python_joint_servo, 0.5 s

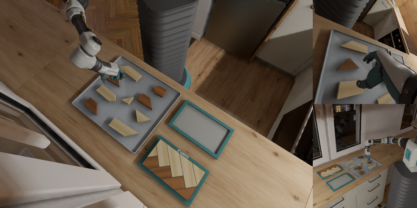R joints -1 72 96 100 -83 -88, 353 -474 84, 10 -13 -99, 0 99 -13, 68, tips 15 5 124, 24 88 126, 6 89 125, -10 40 66, -22 39 60. Torso joints 442. Base. Camera 891 -447 851, -38 15 -91, 39 92 -1
arm.servo_j([-0.019, 1.249, 1.676, 1.752, -1.455, -1.543])
arm.gripper.move(0.068)
arm.move_thumb(0.015, 0.005, 0.124)
arm.move_index(0.024, 0.088, 0.126)
arm.move_middle(0.006, 0.089, 0.125)
arm.move_ring(-0.010, 0.040, 0.066)
arm.move_little(-0.022, 0.039, 0.060)
torso.move(0.442)
base.move(0.000, 0.000, 0.000)

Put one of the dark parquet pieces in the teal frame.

arm.servo_j([-0.037, 1.219, 1.582, 1.841, -1.602, -1.999])
arm.gripper.move(0.069)
arm.move_middle(0.006, 0.088, 0.125)
arm.move_little(-0.021, 0.039, 0.060)
